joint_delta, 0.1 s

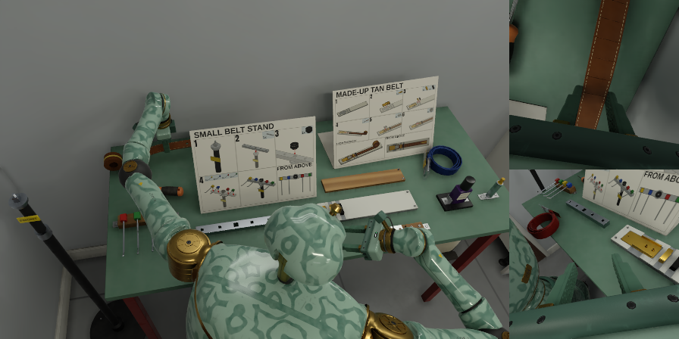R joints 61 61 -54 129 -87 61 -55, 386 -91 141, -2 85 -53, 100 2 0, 52. L joints 92 65 -76 51 -134 111 78, 514 620 79, 2 2 -100, 78 62 3, 35. Torso joints 276. Base. Camera -253 -62 1188, 57 24 -79, 42 -91 3

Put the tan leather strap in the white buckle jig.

R500500500500499500501500 L560546487558462556481490
